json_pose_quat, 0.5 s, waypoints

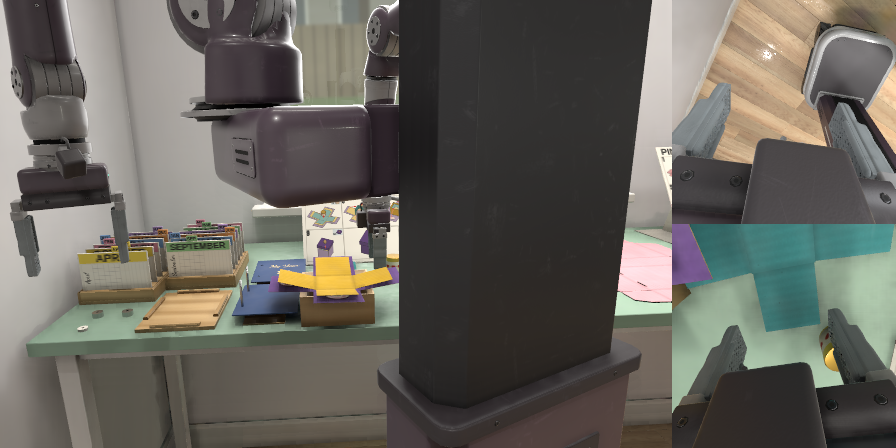R 436 -199 54, -1 0 -100, 92 -39 -1, 78. L 232 381 206, 0 0 -100, 0 -100 0, 94. Base. Camera -424 314 375, 88 -42 -23, -43 -90 -3
{"right": {"position": [0.436, -0.199, 0.054], "rotation": [0.003, -0.834, -0.552, 0.005], "gripper": 0.078}, "left": {"position": [0.232, 0.381, 0.206], "rotation": [0.000, -1.000, 0.000, 0.001], "gripper": 0.094}, "base": [0.000, 0.000, 0.000]}

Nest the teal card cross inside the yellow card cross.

{"right": {"position": [0.442, -0.200, 0.020], "rotation": [0.001, -0.836, -0.548, 0.004]}}
